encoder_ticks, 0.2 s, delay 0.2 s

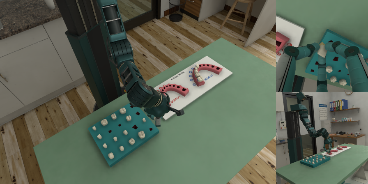R joints 39 45 60 42 -111 90, 515 -265 95, -2 2 -100, -42 -91 -1, 14, tips 0 -14 152, 14 8 152, -14 8 152. Torso joints 716. Base. Camera 702 -604 776, -39 48 -78, 83 56 -7
2492,2558,2728,2526,782,3071,14,0,-14,152,14,8,152,-14,8,152,716,0,0,2048

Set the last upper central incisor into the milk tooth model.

2356,2528,2834,2530,770,3232,0,0,-9,150,5,3,148,-6,4,149,716,0,0,2048
